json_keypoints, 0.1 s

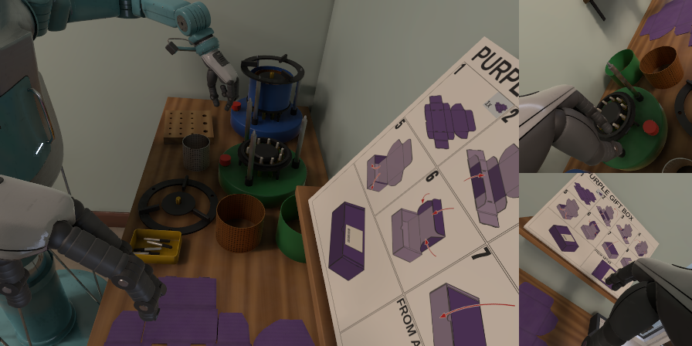R 524 -408 445, 29 0 -96, 96 0 29, 96, tips 15 -12 123, 21 106 124, 4 106 125. L 499 317 219, 0 0 -100, -92 39 0, 8, tips 15 -30 125, 15 -63 126, 7 -44 74. Base. Camera 654 -555 710, -3 78 -63, 99 12 10
{"right": {"points": [488.2, -408.1, 559.9, 468.1, -407.9, 428.2, 578.9, -407.8, 462.3], "thumb": [15.0, -12.0, 123.1], "index": [21.2, 105.6, 124.3], "middle": [4.1, 106.3, 125.3]}, "left": {"points": [498.3, 317.5, 338.7, 486.0, 322.9, 218.6, 511.7, 311.9, 218.7], "thumb": [15.0, -30.3, 124.8], "index": [15.1, -63.1, 125.7], "middle": [6.7, -43.6, 74.1]}, "base": [0.0, 0.0, 0.000]}

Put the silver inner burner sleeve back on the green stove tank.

{"right": {"points": [488.1, -408.0, 560.0, 468.0, -407.8, 428.2, 578.9, -407.7, 462.4]}, "left": {"points": [486.5, 320.3, 327.7, 474.3, 328.0, 207.7, 497.8, 312.9, 207.6], "thumb": [14.4, -30.4, 124.5], "index": [15.1, -63.6, 125.1], "middle": [6.7, -43.7, 74.2]}, "base": [-0.1, 0.2, 0.000]}
